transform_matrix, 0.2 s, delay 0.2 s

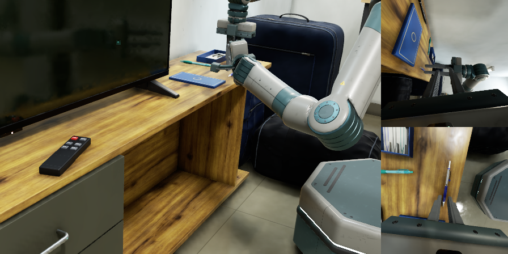R 607 22 31, 0 0 -100, -100 -3 0, 20. L 567 134 114, 57 -82 0, 17 12 98, 30. Base. Camera -54 1576 453, 43 -82 -37, -87 -48 6
right matrix: 0.030 -1.000 -0.003 0.607 -1.000 -0.030 -0.002 0.022 0.001 0.003 -1.000 0.031; gripper: 0.020
left matrix: 0.804 0.175 0.568 0.567 0.556 0.116 -0.823 0.134 -0.210 0.978 -0.004 0.114; gripper: 0.030
base: 0.000 0.000 0.000

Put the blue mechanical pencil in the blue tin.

right matrix: 0.036 -0.999 0.002 0.607 -0.999 -0.036 0.000 0.024 0.000 -0.002 -1.000 0.012
left matrix: 0.805 0.174 0.568 0.567 0.556 0.115 -0.823 0.134 -0.209 0.978 -0.004 0.114
